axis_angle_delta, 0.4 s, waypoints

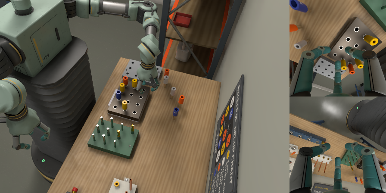R 281 -353 280, 0 0 -100, 0 100 0, 45, tips 0 -31 146, 26 15 146, -26 15 146. L 491 133 146, 0 1 -100, -29 -96 -1, 44, tips 0 30 146, 26 -15 147, -26 -15 146. Base. Camera 759 -586 1041, -22 58 -78, 91 41 5

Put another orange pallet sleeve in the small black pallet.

right position: 0.0 0.0 0.0; rotation: -0.32 -0.95 0.03 0.1; gripper: 4.5; thumb: 0.0 0.0 0.0; index: 0.0 0.0 0.0; middle: 0.0 0.0 0.0
left position: 15.6 7.1 -2.1; rotation: -0.02 0.01 -1.00 12.5; gripper: 4.4; thumb: 0.0 -0.1 0.0; index: 0.0 0.0 0.0; middle: 0.0 0.0 0.0
base: 0.0 0.0 0.0
